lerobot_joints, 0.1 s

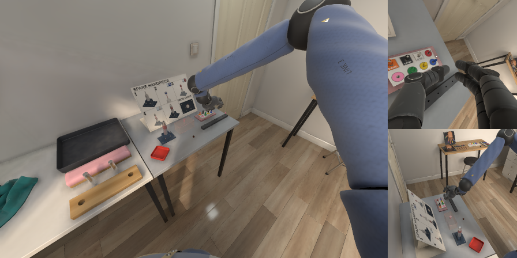R joints 114 6 -131 93 -70 -26 -112, 971 -82 98, 69 -36 -63, 8 -83 56, 11, tips 0 -17 177, 15 16 178, -15 16 178. Torso joints 574. Base. Camera 141 5 598, 75 7 -66, 9 -100 0
{"j1.pos": 114.2, "j2.pos": 6.4, "j3.pos": -131.3, "j4.pos": 93.2, "j5.pos": -70.3, "j6.pos": -25.6, "j7.pos": -112.0, "grip.pos": 7, "thumb_x.pos": 0.0, "thumb_y.pos": -17.4, "thumb_z.pos": 176.8, "index_x.pos": 15.2, "index_y.pos": 15.7, "index_z.pos": 177.9, "middle_x.pos": -15.2, "middle_y.pos": 16.0, "middle_z.pos": 178.1, "t1.pos": 574.2, "forward.pos": 0.0, "left.pos": 0.0, "turn_left.pos": 0.0}

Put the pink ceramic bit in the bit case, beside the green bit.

{"j1.pos": 115.4, "j2.pos": 13.5, "j3.pos": -132.9, "j4.pos": 96.0, "j5.pos": -62.0, "j6.pos": -25.1, "j7.pos": -122.3, "grip.pos": 7, "thumb_x.pos": 0.0, "thumb_y.pos": -17.9, "thumb_z.pos": 177.2, "index_x.pos": 15.2, "index_y.pos": 15.8, "index_z.pos": 177.9, "middle_x.pos": -15.2, "middle_y.pos": 16.0, "middle_z.pos": 178.1, "t1.pos": 574.1, "forward.pos": 0.0, "left.pos": 0.0, "turn_left.pos": 0.0}
